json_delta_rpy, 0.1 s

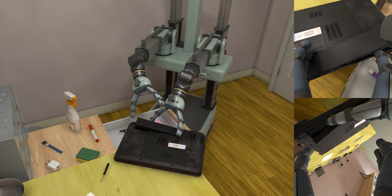R 844 113 352, 61 56 -56, -25 81 53, 126, tips 0 -75 145, 12 74 146, -12 74 146. L 848 202 286, 76 -6 -64, -13 -99 -6, 126, tips 0 73 145, 12 -71 147, -12 -72 146. Camera 1652 529 1000, -74 -38 -55, -46 89 1

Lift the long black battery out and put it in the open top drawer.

{"right": {"position": {"x": -0.8, "y": -3.7, "z": 0.7}, "rotation": {"roll": 5.2, "pitch": 0.6, "yaw": -2.0}}, "left": {"grip": 0.89}}
